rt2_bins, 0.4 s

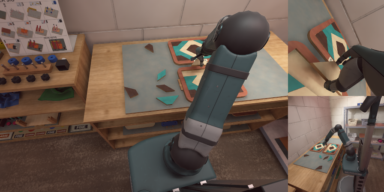R 561 -334 110, -9 -31 -95, 99 -16 -4, 33, tips 15 14 124, 15 80 125, 6 45 63. Base. Head -13 57. Camera 8 158 712, 53 -12 -84, -22 -98 0

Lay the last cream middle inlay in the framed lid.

0 113 86 95 117 133 125 207 128 128 128 128 128 128 128 128 128 128 128 128 128 128
